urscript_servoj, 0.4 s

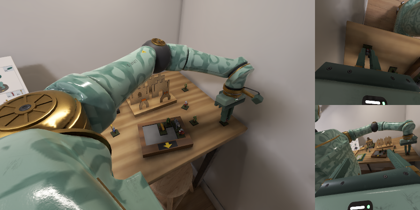R joints 34 44 -6 125 -73 86 -62, 352 -135 1144, -18 98 -7, 98 17 -12, 110. L joints 97 33 -103 68 -103 86 -92, 599 227 883, -2 -15 -99, -99 15 -1, 14. Torso joints 292. Base. Head 55 43. Camera 132 67 1333, 42 59 -68, 81 -58 0
servoj([0.5871, 0.7734, -0.1016, 2.1900, -1.2769, 1.4994, -1.0903]) # right
rq_move(0) # right
servoj([1.6973, 0.5843, -1.8003, 1.1781, -1.7930, 1.4986, -1.6044]) # left
rq_move(223) # left
set_torso([0.292])
set_base([0.000, 0.000, 0.0000])
set_head([0.9513, 0.7531])

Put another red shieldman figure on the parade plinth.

servoj([0.5863, 0.7737, -0.1005, 2.1911, -1.2765, 1.4992, -1.0899]) # right
servoj([1.7194, 0.5903, -1.8015, 1.1892, -1.7912, 1.5196, -1.6075]) # left
rq_move(228) # left
set_base([0.000, 0.000, -0.0002])
